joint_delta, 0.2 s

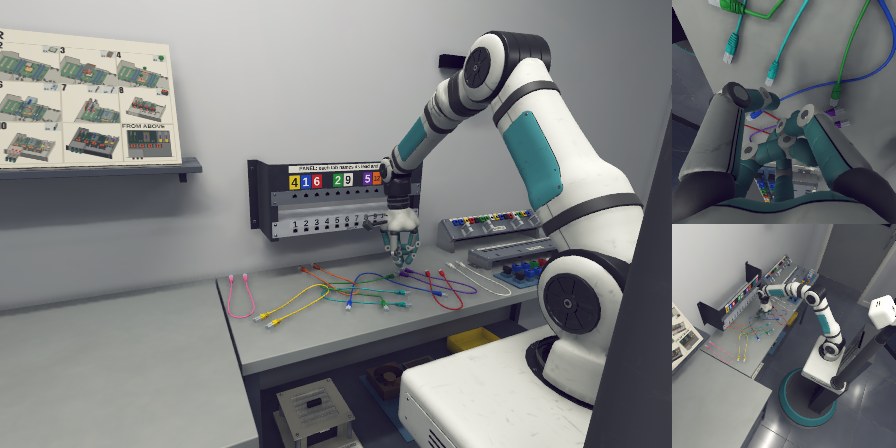R joints 8 33 91 -6 62 50, 608 -103 948, -12 -8 -99, 57 -82 0, 20, tips 0 -21 144, -14 4 114, 9 13 147, -10 13 147, 21 8 89. Torso joints 654. Base. Camera -142 447 1308, 87 -40 -27, -41 -91 2

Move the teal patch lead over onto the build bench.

R490512486466524471487t500510490i579475538m498497489r502497489l424475564 B500500500
